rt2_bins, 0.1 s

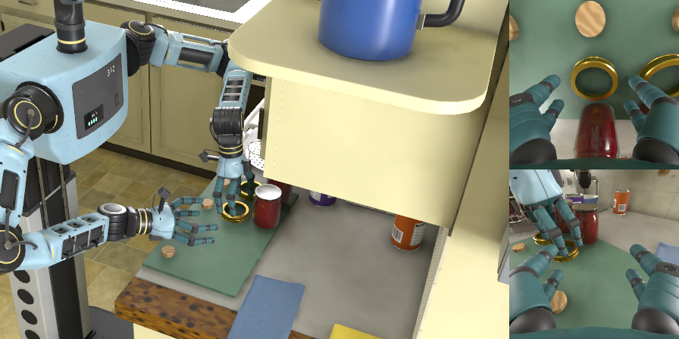R 400 -27 79, 70 68 -21, 70 -72 0, 89, tips 19 -53 132, 19 52 131, -19 53 131, -19 -52 131. L 426 111 54, 16 -5 -99, 7 100 -4, 84, tips 18 50 131, 19 -50 131, -19 -50 131, -19 50 131. Base. Camera 905 -1123 1041, -28 78 -56, 93 37 7

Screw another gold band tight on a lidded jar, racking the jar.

0 128 128 128 128 128 128 51 128 128 128 128 128 128 128 128 128 128 128 128 129 128 123 130 134 128 63 128 128 128 128 128 128 128 128 128 128 128 128 128 128 128
